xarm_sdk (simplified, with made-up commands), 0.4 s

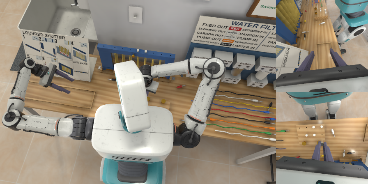R 312 -39 942, 0 1 -100, 29 96 1, 12. L 358 406 913, -6 -66 -75, -100 9 0, 70. Base. Camera -210 -33 2106, 42 2 -91, 6 -100 0
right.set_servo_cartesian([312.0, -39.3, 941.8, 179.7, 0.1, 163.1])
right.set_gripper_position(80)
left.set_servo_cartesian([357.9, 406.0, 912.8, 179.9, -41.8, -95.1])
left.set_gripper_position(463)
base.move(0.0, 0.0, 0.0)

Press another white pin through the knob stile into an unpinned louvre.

right.set_servo_cartesian([377.3, -51.1, 1017.4, 179.8, 0.2, 135.8])
right.set_gripper_position(0)
left.set_servo_cartesian([357.9, 406.0, 912.8, 179.9, -41.7, -95.1])
